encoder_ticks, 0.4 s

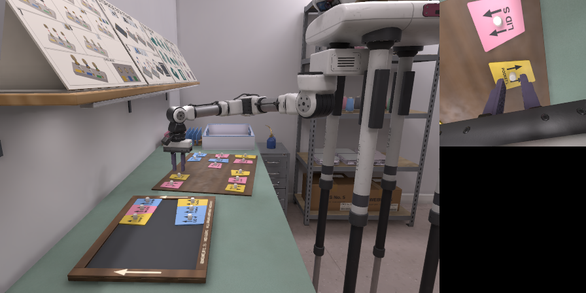R joints 59 85 -93 97 84 -88 -42, 758 -91 48, 0 0 -100, 99 -16 0, 26. Torso joints 643. Base. Camera 553 1024 410, 3 -97 -23, -100 -3 -1
2719,3010,993,3155,3006,1047,1567,26,643,0,0,2048

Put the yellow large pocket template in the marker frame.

2718,2991,977,3150,2986,1061,1565,26,643,0,0,2048
